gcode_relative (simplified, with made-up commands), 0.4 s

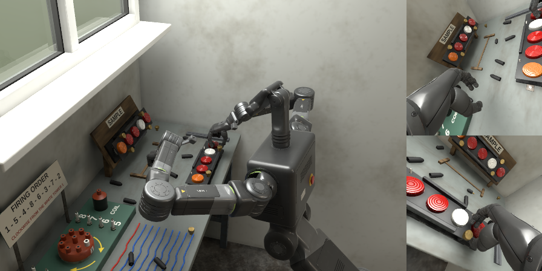R 431 -291 73, 5 0 -100, 98 21 5, 28, tips 6 24 124, 24 67 125, 6 65 125, -10 40 66, -22 39 59. L 469 120 157, 0 0 -100, -86 51 1, 35, tips 14 -22 124, 24 -72 126, 6 -72 125, -10 -40 66, -22 -39 59. Base. Camera -295 1261 1132, 39 -77 -51, -88 -47 2

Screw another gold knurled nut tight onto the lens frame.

T1 G91 G1 X-13.1 Y-9.7 Z-2.3 A-0.1 B-0.2 C0.4 S24.7
T1 M100 (thumb) 5.6 1.7 -0.3
T1 M100 (middle) 0.3 1.0 0.8
T2 G91 G1 X-0.7 Y1.8 Z0.1 A0.0 B0.0 C0.0 S35.4
M100 (base) 0.1 0.1 0.1
